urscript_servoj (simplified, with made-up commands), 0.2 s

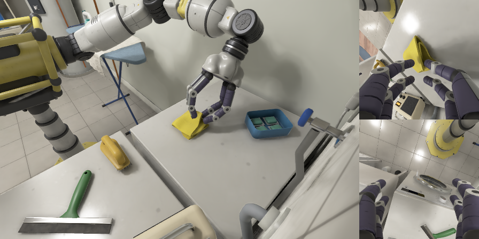R joints 111 33 -80 108 -67 104 140, 568 -163 964, 0 0 -100, -48 88 0, 202, tips 30 -117 235, 29 116 235, -29 116 235, -29 -116 235. L joints -49 129 37 57 -24 90 49, 780 632 923, 3 -58 -82, 55 69 -47, 28, tips 29 27 235, 29 -27 235, -29 -27 235, -29 27 235. Torso joints 401. Camera 1188 292 1396, -62 37 -69, 54 84 -4
right: servoj([1.9418, 0.5740, -1.4007, 1.8776, -1.1773, 1.8113, 2.4514])
right: rq_move(0)
right: set_thumb([0.030, -0.117, 0.235])
right: set_index([0.029, 0.116, 0.235])
right: set_middle([-0.029, 0.116, 0.235])
right: set_ring([-0.029, -0.116, 0.235])
left: servoj([-0.8616, 2.2463, 0.6425, 0.9895, -0.4235, 1.5624, 0.8637])
left: rq_move(219)
left: set_thumb([0.029, 0.027, 0.235])
left: set_index([0.029, -0.027, 0.235])
left: set_middle([-0.029, -0.027, 0.235])
left: set_ring([-0.029, 0.027, 0.235])
set_torso([0.401])

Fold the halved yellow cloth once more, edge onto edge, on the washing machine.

left: servoj([-0.8740, 2.2520, 0.6445, 0.9703, -0.4190, 1.5690, 0.8536])
left: rq_move(233)
left: set_thumb([0.029, 0.021, 0.235])
left: set_index([0.029, -0.022, 0.235])
left: set_middle([-0.029, -0.022, 0.235])
left: set_ring([-0.029, 0.022, 0.235])
